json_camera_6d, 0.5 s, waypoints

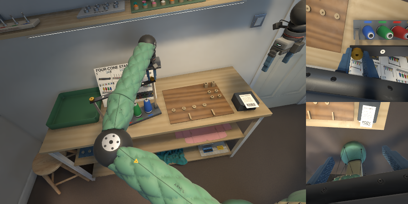R 541 -167 647, 11 66 75, 91 -36 19, 110. L -6 -143 866, 10 66 75, -98 17 -2, 25. Base. Camera 855, -11 -66 -75
{"right": {"position": [0.541, -0.167, 0.647], "rotation": [-0.395, -0.661, 0.639, 0.913, -0.362, 0.190], "gripper": 0.110}, "left": {"position": [-0.006, -0.143, 0.866], "rotation": [0.143, 0.734, -0.664, -0.985, 0.174, -0.019], "gripper": 0.025}, "base": [0.000, 0.000, 0.000]}

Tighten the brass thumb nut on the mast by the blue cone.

{"right": {"position": [0.541, -0.167, 0.647], "rotation": [-0.395, -0.661, 0.639, 0.913, -0.361, 0.190], "gripper": 0.110}, "left": {"position": [-0.006, -0.142, 0.866], "rotation": [0.144, 0.734, -0.664, -0.984, 0.175, -0.020], "gripper": 0.040}, "base": [0.000, 0.000, 0.000]}
